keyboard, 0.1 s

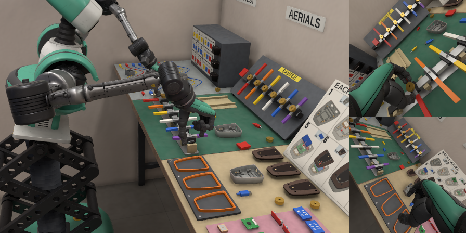R 69 497 940, 0 100 0, 75 0 66, 32, tips 15 14 125, 15 79 125, 7 44 74, -10 40 66, -21 39 59. L -24 596 1491, -1 100 0, -99 -1 -14, 33, tips 15 -23 124, 24 -71 125, 6 -71 125, -10 -40 66, -21 -39 60. Base. Camera 670, 1 42 91, 100 -4 0

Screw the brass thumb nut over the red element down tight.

R> x1 L> q12
